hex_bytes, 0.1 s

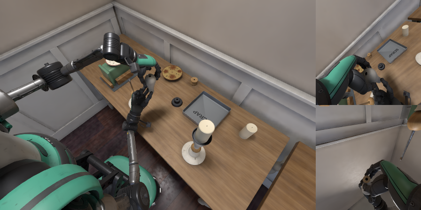R -78 538 422, 63 -77 8, -11 1 99, 22, tips 14 28 124, 23 65 126, 5 65 125, -10 43 56, -22 42 51. L -70 463 424, 0 100 -4, -82 -3 -57, 41, tips 15 -17 124, 24 -74 125, 6 -74 125, -10 -43 56, -22 -42 51. Base. Camera 794, -7 84 53, 100 8 0

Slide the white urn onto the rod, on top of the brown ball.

800800800800800800B288007D080080083180080082B7FF8017F281B7FE7F9813800800800800800800B88800800800800800800800800800800800800800800800800800800
